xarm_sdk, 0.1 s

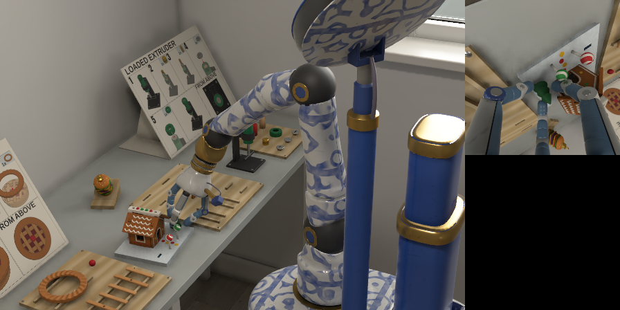R 457 13 32, 34 29 -89, 69 57 45, 34, tips 0 -25 146, 22 13 146, -21 12 146. Base. Camera -475 1357 1085, 44 -76 -48, -88 -48 -4
arm.set_servo_cartesian([456.5, 13.1, 32.1, 153.3, -0.5, 129.6])
arm.set_gripper_position(202)
arm.move_thumb(0.0, -24.7, 145.8)
arm.move_index(21.8, 12.6, 146.3)
arm.move_middle(-21.5, 12.3, 146.3)
base.move(0.0, 0.0, 0.0)

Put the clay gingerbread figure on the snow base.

arm.set_servo_cartesian([454.4, 11.3, 36.9, 153.3, -0.5, 129.6])
arm.set_gripper_position(204)
arm.move_thumb(0.0, -25.7, 146.8)
arm.move_index(21.3, 12.5, 146.3)
arm.move_middle(-21.3, 12.6, 146.3)
base.move(0.2, -0.1, 0.0)
